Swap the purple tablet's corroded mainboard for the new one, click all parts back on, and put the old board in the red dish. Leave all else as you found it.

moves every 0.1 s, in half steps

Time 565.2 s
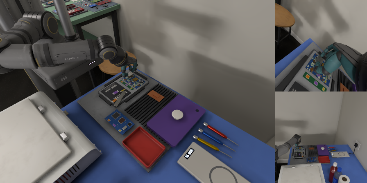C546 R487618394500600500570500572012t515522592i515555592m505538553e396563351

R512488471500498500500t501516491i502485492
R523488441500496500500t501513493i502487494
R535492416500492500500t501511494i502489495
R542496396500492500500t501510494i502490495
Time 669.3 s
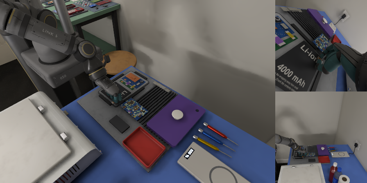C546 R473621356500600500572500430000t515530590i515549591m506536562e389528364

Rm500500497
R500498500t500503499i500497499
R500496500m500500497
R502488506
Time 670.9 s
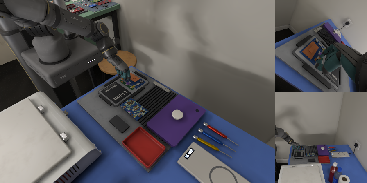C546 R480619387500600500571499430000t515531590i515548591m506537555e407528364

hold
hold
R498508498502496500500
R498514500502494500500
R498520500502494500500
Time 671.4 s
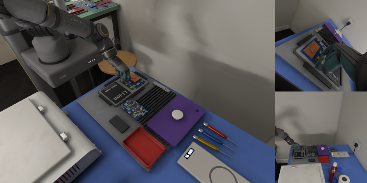C546 R480621387500600500573500431000t515531590i515548591m506537555e407529363

R498520500
R500518498
R500518498
R500518500
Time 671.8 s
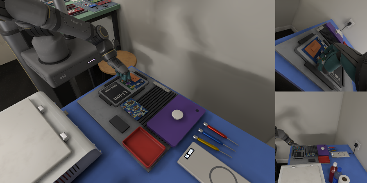C546 R480622387501600500573500432000t515530589i516548590m506537555e408530363

R500516500500500502500
hold
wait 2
R500510500
R500506500
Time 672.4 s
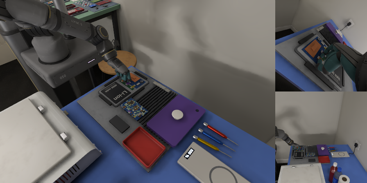C546 R480622387501600500573499432000t515530589i516548590m506537555e408530363

R500500500
R500496500t500502500
Rt500501500i500499500
Rt500499499i500501499
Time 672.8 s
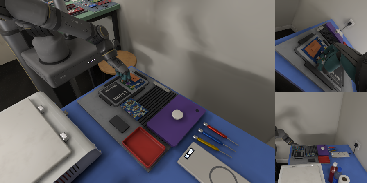C546 R480622387500600500573500432000t515531589i515548591m506537555e408530363

Rt500498499i500502499
Rt500497499i500503499
Rt500496500
Ri500502500
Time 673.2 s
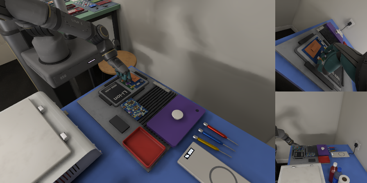C546 R480622387500600500573500432004t514528589i515551590m506537555e408529363

R498498498t500497501i499502501m500500502
R500496498t500496501i499504501m500499504
R502482498t499491502i498509501m500500505
R512468495t499487501i498514501m500500505
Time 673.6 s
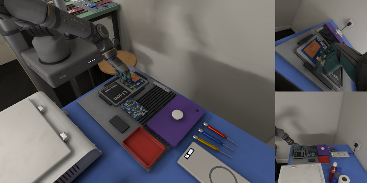C546 R480620387500600500573500432013t514521590i514557591m506537559e407529363

R541468486t498486502i498514501m500500504
R575476476500502500500t499490500
R604488468
R616494464500504500500e572536498
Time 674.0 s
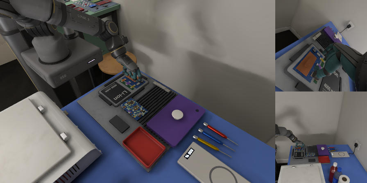C546 R492617383500600500573501431030t513510591i513569592m506537562e411529364

R622498463t500499500e576544498
R622500463500504500500e578548502
R616500464e574546508
R604502468
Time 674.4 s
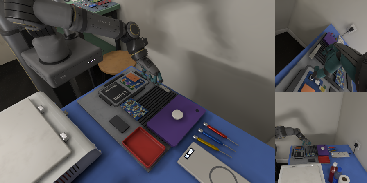C546 R512616377499600501571501430031t513509591i513569592m506537562e424536365

R578506474500502498500
R551510483
R527510489
hold
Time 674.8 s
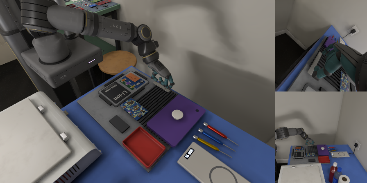C546 R520618374499600501571501429031t513509591i513569592m506537562e431541366

hold
hold
hold
R498504504498500500500
R498510508498500498500
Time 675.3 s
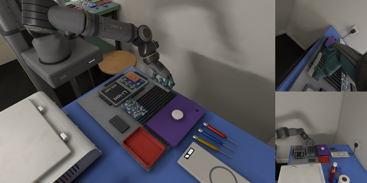C546 R521619375500600500571500429031t513509591i513569592m506537562e432541366

R498516508
R498516506
hold
R498506500
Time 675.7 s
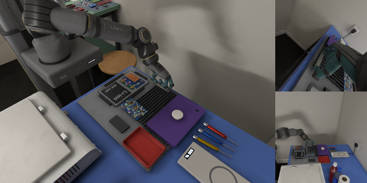C546 R520621376501600500571500429031t513509591i513569592m506537562e432542366

hold
hold
hold
Rt501505500i501495500
hold
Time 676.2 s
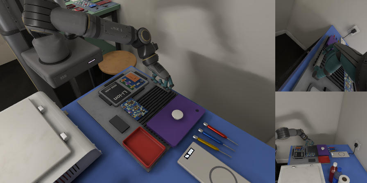C546 R520621376500600500571500429029t513511591i513567592m506537562e432542366

Ri501495500
Rt500505500i500495500
R500498500i500495500
Rt500500499i500499500
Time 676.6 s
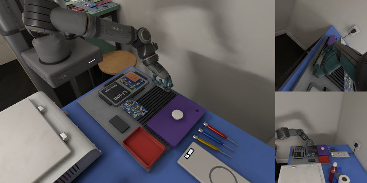C546 R520621376501600500571500429023t513514591i513563592m506537562e432542366

Rt500501499i501497499
Rt500502499i501496498m500500498
Rt500504499i501495498m500500497
Rt500505499
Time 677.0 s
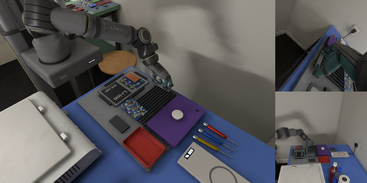C546 R520621376501600500571500429023t513514591i514563591m506537560e432542366

Rt500506499i500494499m500500497
Ri500493498m500500497
Rt500507498i501492498
hold
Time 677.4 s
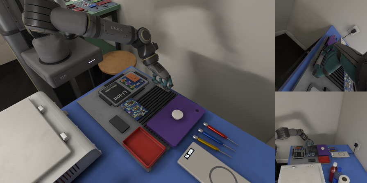C546 R520621376501600500571500429023t513514591i513563592m506537557e432542366

Rt501509498i502491497m500500497
hold
R500496498
R498482500
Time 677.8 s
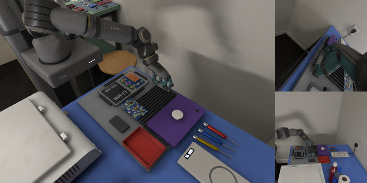C546 R520621376500600500571500429023t514514591i514563592m506537554e432542366

R488468501m500501499
R454468507e462470492
R415478513e439460485
R383490520e421454484
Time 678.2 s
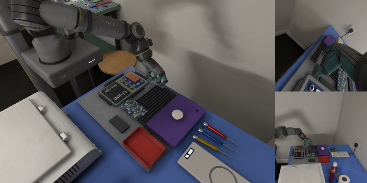C546 R512616377501600500571499429024t514514591i514563592m506538553e427538365

R367496523e412450489
R364500525500498502500e410452495
R375502523e416458501
R403510517
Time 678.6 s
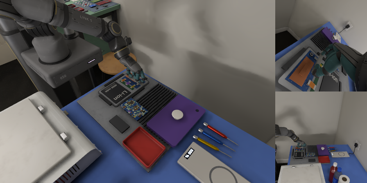C546 R491616381501600499571499430024t514514591i514563592m506538553e413530364

R435514510
R466514506
hold
hold
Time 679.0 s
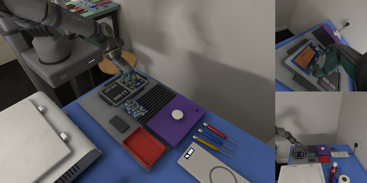C546 R485618382500600500572499430024t514514591i514563592m506538553e408528364

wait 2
R500504496500504500500
R500512494502506500500
R500516494
R500516496
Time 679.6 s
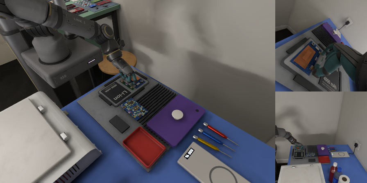C546 R485620381500600500570500428024t514514591i514563592m506538553e409529364

R500516498500502500500
R500516500
hold
hold
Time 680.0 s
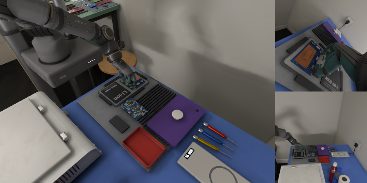C546 R485621382501600500569500428024t514514590i514563591m506538553e410530363

hold
R502508498
R500504498
R500500498
R500496498t500506499i500493499
Rt500502500i500498500
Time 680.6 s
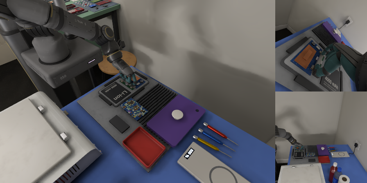C546 R485621382500600500569500428024t513514591i514563591m506538553e410530364

Rt500500499i500501500
Rt499499499i500502499
Rt499498499i500503499
Rt499497500i500503499
Rt500496500i499505500m500499503
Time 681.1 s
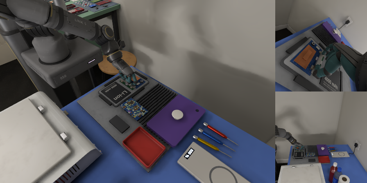C546 R485620381500600500569500428027t513512590i514566591m506538553e410529364

Rt500497501m500499506
Ri499503501m500498506
Rm500500505
R500496500m500500504
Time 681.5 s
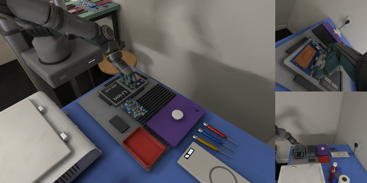C546 R485620381500600500569500428031t513510591i513570591m506536559e410529364

R500478500
R502460496t500502499i500498500
R517448483t500502500i500497499
R534450464t500501500i500498500
